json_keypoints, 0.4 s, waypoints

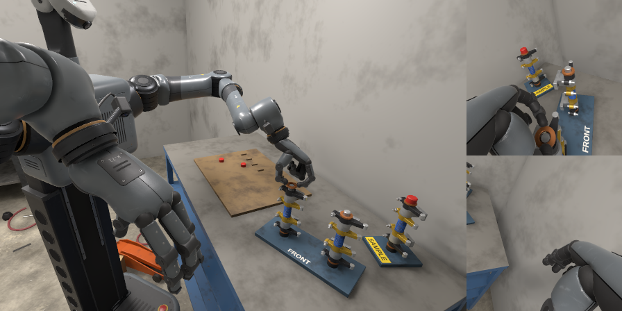R 548 -258 331, 0 0 -100, 100 0 0, 96, tips 17 -13 122, 29 106 123, 6 107 125, -18 107 121. L 637 192 193, 3 -33 -94, -93 -36 9, 13, tips 17 -26 108, 26 -65 109, 6 -45 63, -13 -42 57. Base. Camera 743 -440 586, -38 81 -44, 90 44 3
{"right": {"points": [548.2, -257.9, 451.1, 490.1, -257.9, 331.1, 606.1, -257.8, 331.1], "thumb": [16.8, -12.7, 121.9], "index": [29.1, 106.0, 123.5], "middle": [5.6, 107.0, 124.6], "ring": [-18.0, 106.8, 121.1]}, "left": {"points": [633.2, 231.2, 306.4, 621.8, 185.9, 194.6, 652.3, 197.8, 191.5], "thumb": [16.9, -25.5, 108.1], "index": [25.6, -64.8, 109.2], "middle": [5.6, -45.0, 63.1], "ring": [-13.5, -41.9, 56.7]}, "base": [0.0, 0.0, 0.000]}

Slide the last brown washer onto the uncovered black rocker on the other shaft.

{"right": {"points": [548.3, -258.0, 451.1, 490.3, -258.0, 331.1, 606.3, -257.9, 331.1]}, "left": {"points": [631.9, 230.6, 301.6, 626.5, 187.6, 189.3, 645.1, 194.9, 187.4], "thumb": [18.2, -30.0, 106.6], "index": [25.6, -59.7, 107.2], "middle": [5.6, -45.0, 64.1], "ring": [-13.5, -42.9, 56.7]}}
